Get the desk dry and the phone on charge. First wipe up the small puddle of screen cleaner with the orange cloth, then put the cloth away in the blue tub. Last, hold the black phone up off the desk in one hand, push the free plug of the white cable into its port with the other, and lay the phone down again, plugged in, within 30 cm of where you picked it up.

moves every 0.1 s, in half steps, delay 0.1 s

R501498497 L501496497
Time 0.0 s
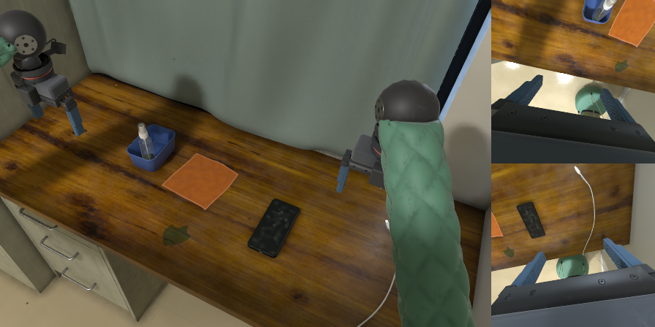C547 R560649369500600500589500455110e557640250 L398651421500600500589500454110e300606341

R496496529515500501500e509484514 L513502501
R487492580537500501500e508482521 L533512507500500500492
R484488604548500501500e493492526 L561524513
R484488598545500500500 L583534522500500500486
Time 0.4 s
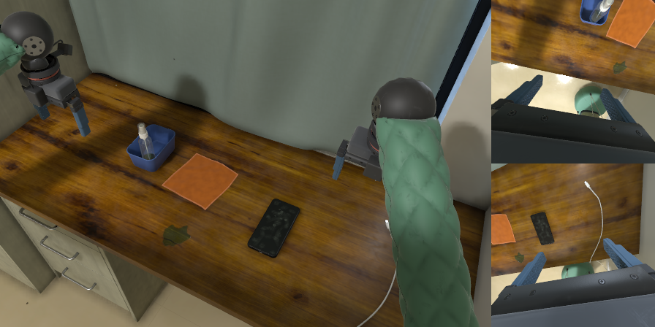C547 R559649379500599515589507455110e559638251 L402653423500600500589500454110e303607342

R494514569525488499500 L602542528
R509558535496470495486 L609546529503498501495
R530588517479458491500 L615548527
R548598510479454489460 L616548529502498499494
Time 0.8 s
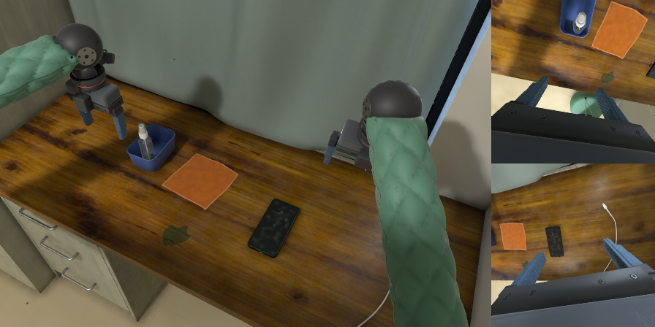C547 R558656392498597524594510468110e557637255 L423663429500600499589500455091e322616349

R574592509485456489460 L616550531
R596580506493460492460 L616552531502500499496
R608568508500468496500 L611550529
R607562513506474498494 L604552527
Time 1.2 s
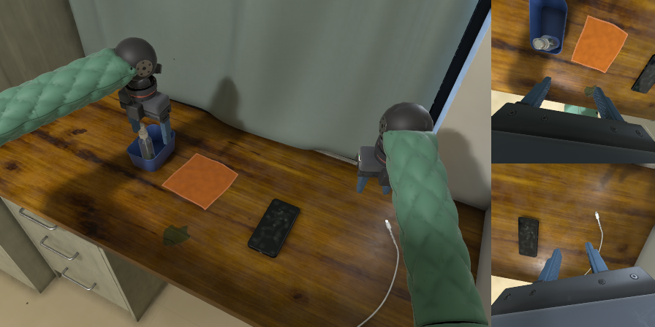C547 R575675394499599514600501497045e561631259 L447674436500600499590500455081e346622354

R594564522506482498500 L593556525
R578564532506490498500 L583560522
R551560534 L565552518
R534544528 L543540512
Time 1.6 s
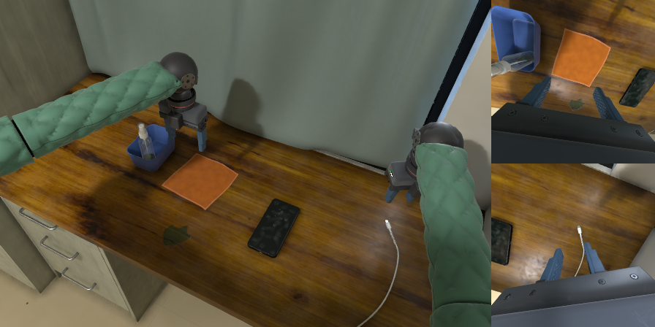C547 R593689400498599517600501509040e562624266 L466686442500600499589500455081e368624357

R517524517 L524524506502498499500
R506506504
L501496497
R497494497
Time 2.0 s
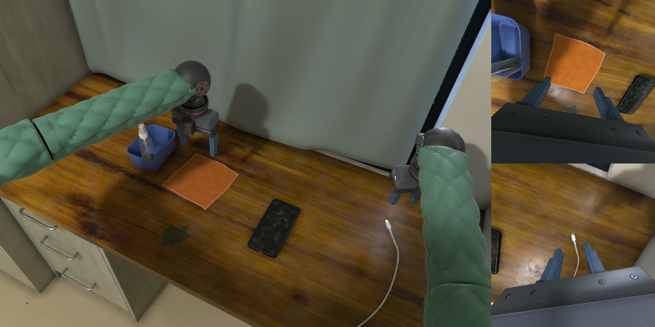C547 R597695403498599517600500509040e560621273 L470691443500600500590500456081e377624357

R499496498
hold
hold
hold
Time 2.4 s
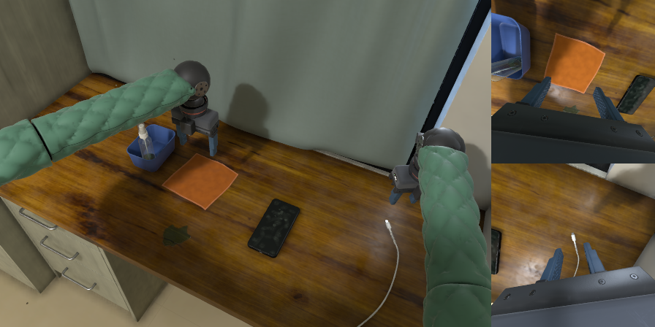C547 R597695403499598517600500509040e560621273 L470691443500600500590500456081e377624357

hold
L497494497
hold
hold
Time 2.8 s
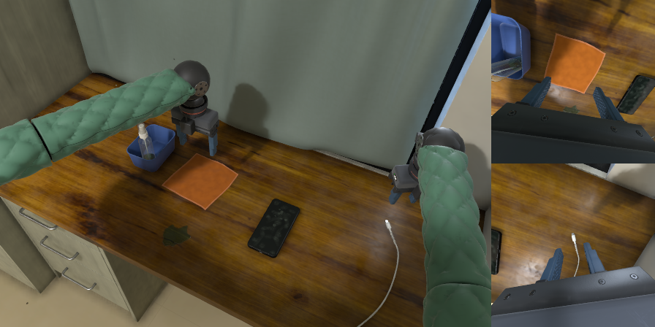C547 R597695403499598517600500509040e560621273 L470691443500600500590500456081e376624357

R499498498 L501498497
R499508498e485488534 L501508497e526498507
R499524496e487506533 L499524498e526516507
R499540496e485522534 L497540499e527534505
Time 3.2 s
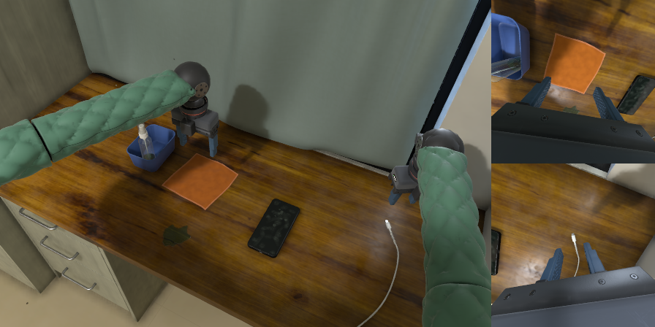C547 R597696403499598517600500509040e559621273 L470692443500600500590500456081e376624357

R499550498e481526535 L499552498e530542501
R499548498e481526535 L501550497e529540502
R499540496e484524532 L499542498e527538503
R499536496e486524531 L499536496e525538503
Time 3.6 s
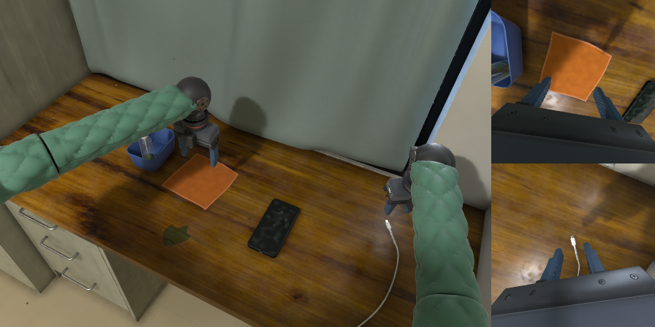C547 R597707404499598517600500509040e559630274 L470703444500600500590500456081e377633357

R499528496e490526530 L499528496e523538504
R499512496e490510530 L501512497e524520506
L499500498e526502505
hold
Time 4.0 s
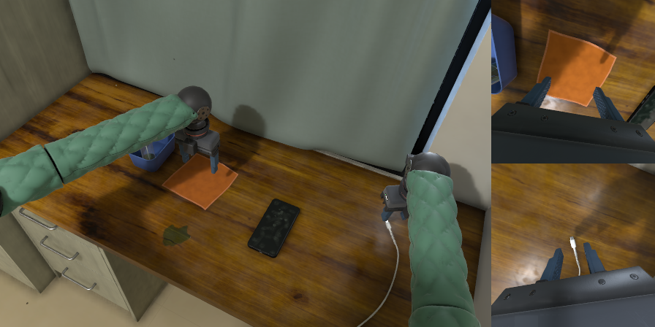C547 R597712403499599517600500508040e560638273 L470708443500600500590500456081e376641357

hold
L499498498
L500500500
L500516500
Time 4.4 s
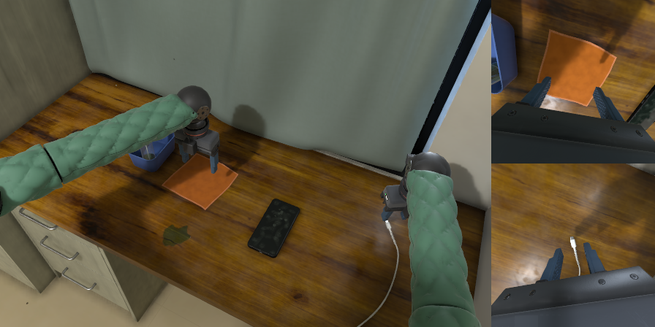C547 R597712403499598517600500508040e560638273 L470708443500600500590500456081e376640357

L502534499
L502548499500502500500
L501550502
L499542503
